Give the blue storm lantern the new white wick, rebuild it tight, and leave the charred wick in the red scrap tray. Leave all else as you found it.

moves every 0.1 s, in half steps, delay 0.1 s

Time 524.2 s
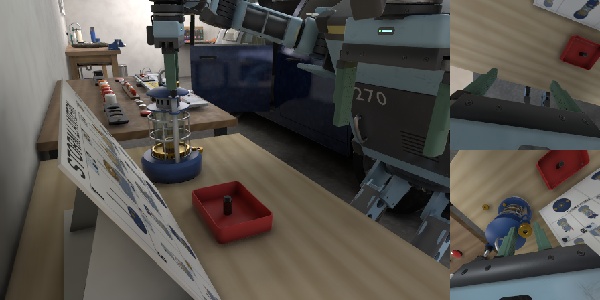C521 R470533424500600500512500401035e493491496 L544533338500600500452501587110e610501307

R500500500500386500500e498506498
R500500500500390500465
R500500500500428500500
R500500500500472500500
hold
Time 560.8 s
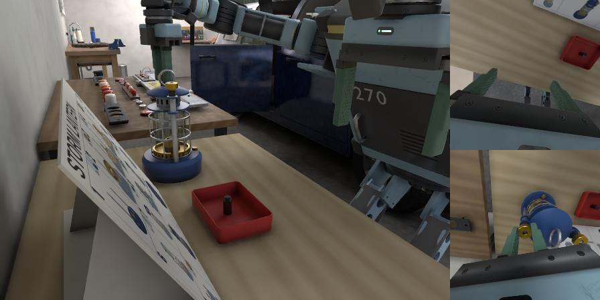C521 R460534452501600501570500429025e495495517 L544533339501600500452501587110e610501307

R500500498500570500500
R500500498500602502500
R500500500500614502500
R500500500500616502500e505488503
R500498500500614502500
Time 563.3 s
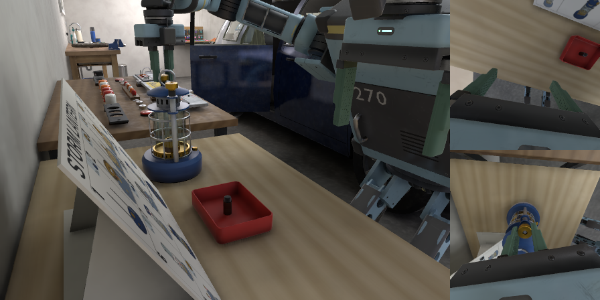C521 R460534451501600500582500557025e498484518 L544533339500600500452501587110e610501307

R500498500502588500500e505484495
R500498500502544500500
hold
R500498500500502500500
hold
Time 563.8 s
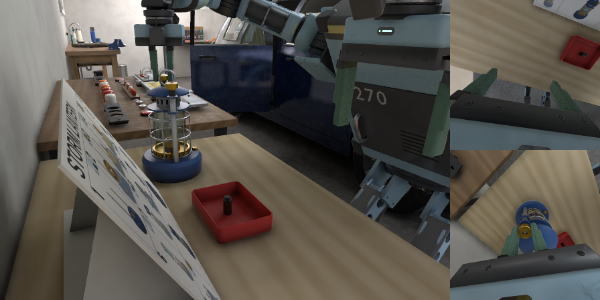C521 R460534451501600500600499499025e499482517 L544533339500600500452501587110e610501307

hold
R500498500500500500510
hold
hold
hold
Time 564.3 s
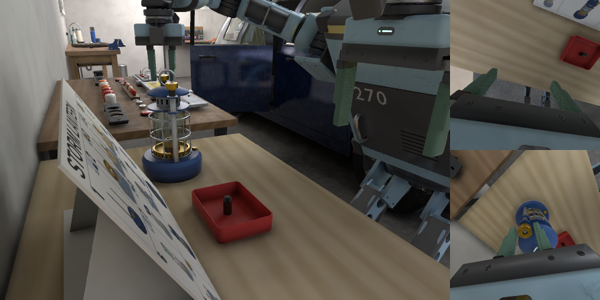C521 R460534451501600500600499499035e499482517 L544533338500600500452501587110e610501307

R500500500502474500500
R500500500502430500500
R500502500500398500500
R500502500500388498500
R500500500500386498500e496510499
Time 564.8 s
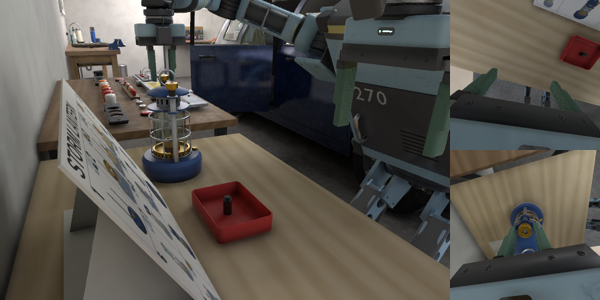C521 R460534451501600500586499551035e498484517 L544533338500600500452501587110e610501307

R500500500500384500500
R502500500500384500500
R500500500500386500500
R500500500500386500500e496508499
R500502500500386498500
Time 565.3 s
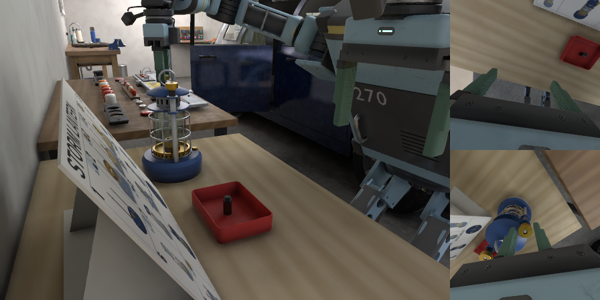C521 R460534451501600500498500600035e497487517 L544533338500600500451501587110e610501307

R500500500500386498500
R500502500500386500500e498506500
R500500500500386500500
R500500500500384500500
R500500500500384498500
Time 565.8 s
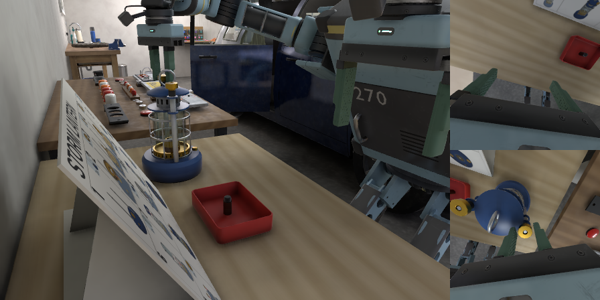C521 R460534451501600501412500548035e496489517 L544533338501600500452501587110e610501307

R500500500500386498500
R500500500500386500500e498504498
R500500500500386500500
R500500500500386500500
R500500500500386498500
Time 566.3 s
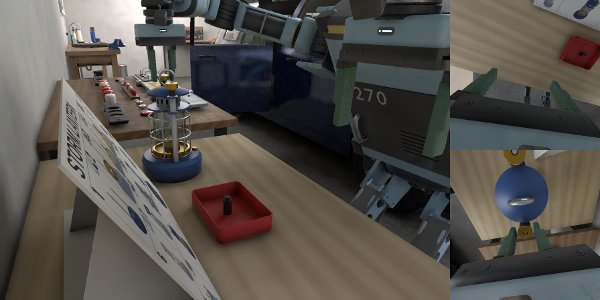C521 R460534451501600501415501447035e495492517 L544533338500600500452501587110e610501307

R500500500500386498500e500504502
R500500500500386500500
R500500500500384500500
R500500500500384498500
R500502500500386498500e498506498
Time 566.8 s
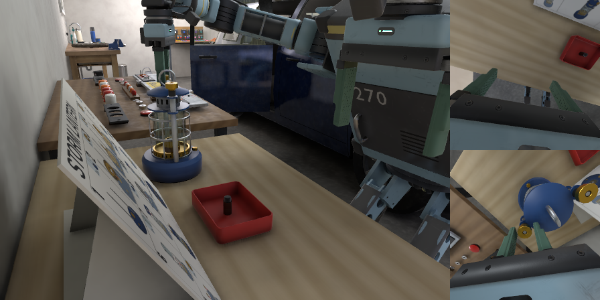C521 R460534451500600501505501400035e495494517 L544533338500600500451501587110e610501307

R500500500500386500500
R500500500500410500465
R500500500500456500500
hold
hold
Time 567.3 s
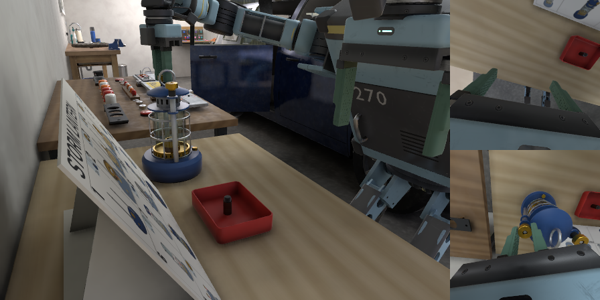C521 R460534452500600501570500428025e494496517 L544533339500600500452501587110e610501307

R502500498500526500500
R502500498500570500500e502492500
R500500498500604500500
R500500500500616500500
R500500500500618502500e502490500
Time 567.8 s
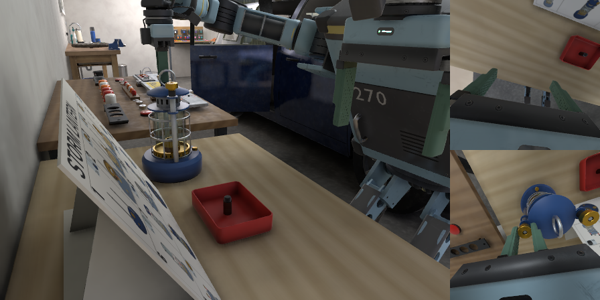C521 R460534452501600501522500402025e495495517 L544533339501600500452501587110e610501307

R500500500500616502500
R500500500500616502500
R500500500500616502500e502490500
R500500500500618502500
R500500500500618502500
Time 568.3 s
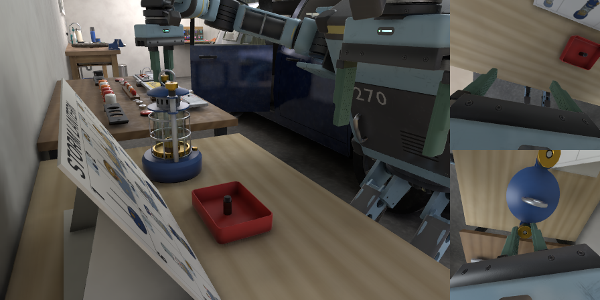C521 R460534451501600500425501434025e495493517 L544533338500600500451501587110e610501307

R500500500502616502500e504488499
R500500500502616502500
R500500500502618502500
R500500500500618502500
R500500500500616502500e504486499
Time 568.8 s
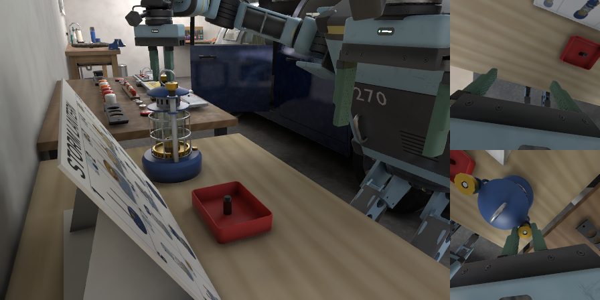C521 R460534451501600500407501535025e496491517 L544533338501600500452501587110e610501307

R500500500502616502500
R500500500502616502500
R500500500502616502500
R500500500502618502500e504486497
R500500500502618502500
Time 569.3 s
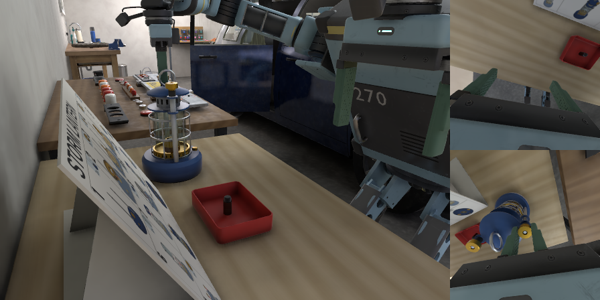C521 R460534451501600500486500599025e497488518 L544533339501600500451501587110e610501307

R500500500502608500500
R500500500502594500500e506486499
R500500500502586500500
R500502500502582500500
R500502500502582500500
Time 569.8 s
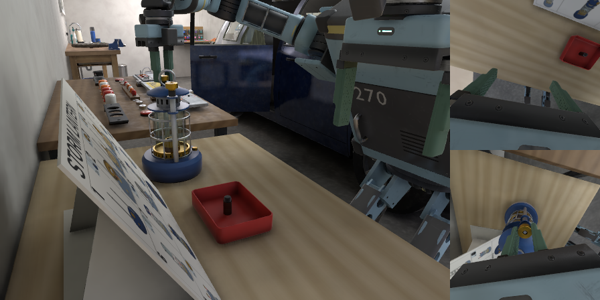C521 R460534451501600500570500572025e498485518 L544533339501600500452501587110e610501307

R500502500500582500500
R500502500500566500500
R500502500500536500500
hold
hold
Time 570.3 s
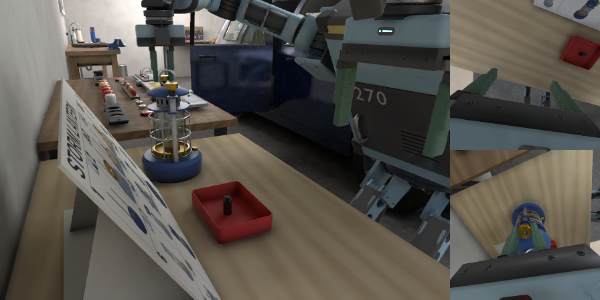C521 R460534451501600500595499530025e498484517 L544533338500600500451501587110e610501307

R500502500500504500517
R500500500
hold
R500494500
R500476500
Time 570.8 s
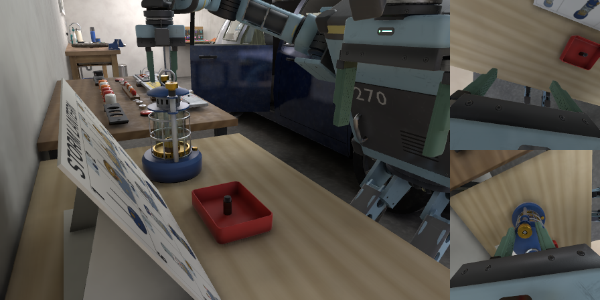C521 R460534451501600500596499528042e498484517 L544533338501600500451501587110e610501307

R502452502e509474495
R508426503
R521416507500500500538
R551438519
R581468531
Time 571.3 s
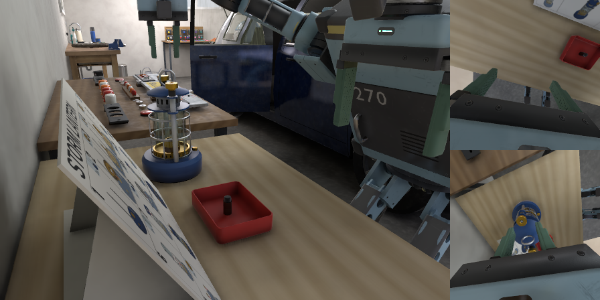C521 R463519452500600500596500528051e501478517 L544533338500600500451501587110e610501307

R596488539
R598496539e519518562
R579500529e513522547
R553502521e506518529
R528502510e502512514
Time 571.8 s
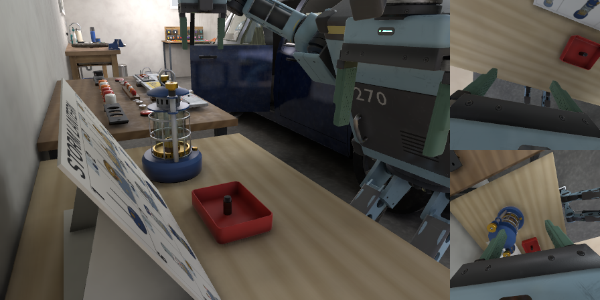C521 R486516462500600500596500528080e506479532 L544533339501600500452501587110e610501307

hold
hold
hold
hold
hold
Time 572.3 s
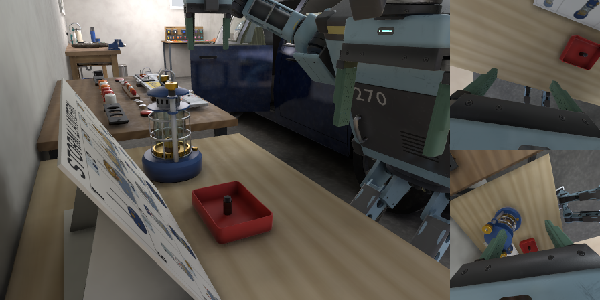C521 R488516462500600500596500528080e506481534 L544533338500600500451501587110e610501307

hold
hold
hold
hold
hold
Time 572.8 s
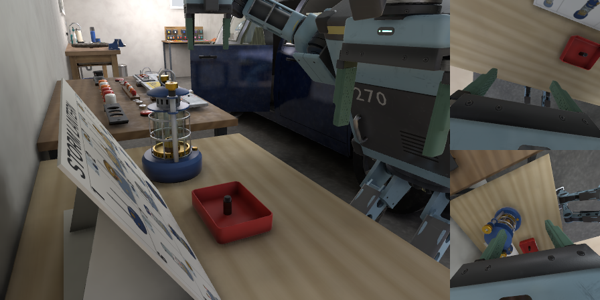C521 R488516462500600500596500528080e506481534 L544533338500600500452501587110e610501307

done
